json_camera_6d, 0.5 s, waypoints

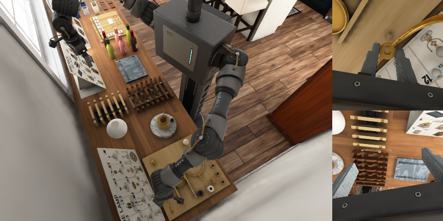R -428 -267 904, 0 49 87, -72 -60 33, 110. L -14 439 908, -1 49 87, -58 71 -40, 27. Base. Camera 1079, 0 -49 -87
{"right": {"position": [-0.428, -0.267, 0.904], "rotation": [-0.690, 0.630, -0.356, -0.724, -0.604, 0.335], "gripper": 0.110}, "left": {"position": [-0.014, 0.439, 0.908], "rotation": [0.812, 0.514, -0.275, -0.583, 0.705, -0.403], "gripper": 0.027}, "base": [0.000, 0.000, 0.000]}

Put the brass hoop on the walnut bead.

{"right": {"position": [-0.429, -0.267, 0.905], "rotation": [-0.690, 0.630, -0.356, -0.723, -0.603, 0.336], "gripper": 0.110}, "left": {"position": [-0.023, 0.234, 0.936], "rotation": [0.813, 0.510, -0.282, -0.583, 0.707, -0.400], "gripper": 0.000}, "base": [0.000, 0.000, 0.000]}
